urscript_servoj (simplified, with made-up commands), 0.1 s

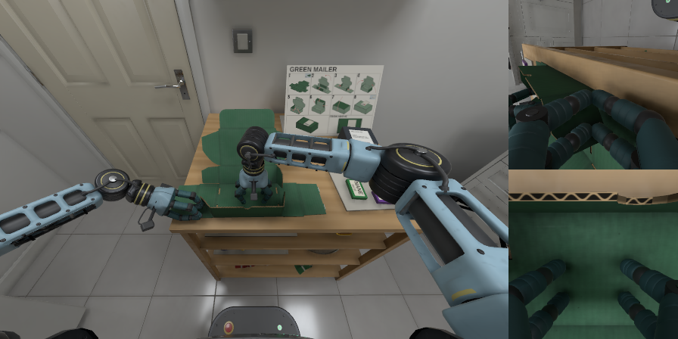R joints 84 15 -92 87 -95 86 161, 460 3 18, 0 0 -100, -2 100 0, 50, tips 19 -33 131, 19 33 131, -19 33 131, -19 -33 131. L joints 41 77 -60 113 -51 54 100, 396 172 34, 1 -82 -57, -1 57 -82, 0, tips 19 5 131, 19 -8 131, -19 -8 130, -19 5 130. Torso joints 662. Base. Head 0 47. Camera 130 2 502, 68 0 -73, 0 -100 0
right: servoj([1.4727, 0.2595, -1.6137, 1.5182, -1.6636, 1.4960, 2.8133])
right: rq_move(140)
right: set_thumb([0.019, -0.033, 0.131])
right: set_index([0.019, 0.033, 0.131])
right: set_middle([-0.019, 0.033, 0.131])
right: set_ring([-0.019, -0.033, 0.131])
left: servoj([0.7205, 1.3465, -1.0544, 1.9712, -0.8855, 0.9402, 1.7534])
left: rq_move(255)
left: set_thumb([0.019, 0.005, 0.131])
left: set_index([0.019, -0.008, 0.131])
left: set_middle([-0.019, -0.008, 0.130])
left: set_ring([-0.019, 0.005, 0.130])
set_torso([0.662])
set_base([0.000, 0.000, 0.0000])
set_head([-0.0015, 0.8208])

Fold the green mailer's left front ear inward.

right: servoj([1.4631, 0.2604, -1.6236, 1.5178, -1.6747, 1.4846, 2.8140])
right: rq_move(146)
right: set_thumb([0.019, -0.032, 0.132])
right: set_index([0.019, 0.032, 0.132])
right: set_middle([-0.019, 0.032, 0.132])
right: set_ring([-0.019, -0.032, 0.131])
left: servoj([0.8183, 1.2373, -1.1159, 1.9146, -0.9510, 0.9357, 1.8388])
left: set_thumb([0.019, 0.003, 0.130])
left: set_index([0.019, -0.003, 0.128])
left: set_middle([-0.019, -0.006, 0.129])
left: set_ring([-0.019, 0.004, 0.129])
set_base([0.000, 0.000, -0.0001])
set_head([0.0007, 0.8199])
